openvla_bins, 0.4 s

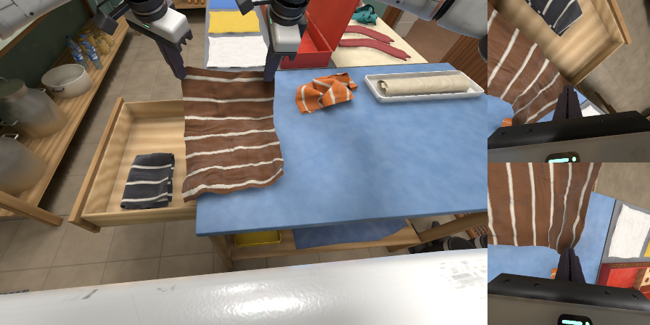R 67 -237 542, -8 28 96, -7 -96 27, 2. L -168 -236 528, 2 27 96, -85 -50 15, 1. Base. Head -5 56. Camera 1251, 0 -56 -83

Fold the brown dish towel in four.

127 118 141 133 128 128 0 125 117 141 132 125 124 0 128 128 128 128 128
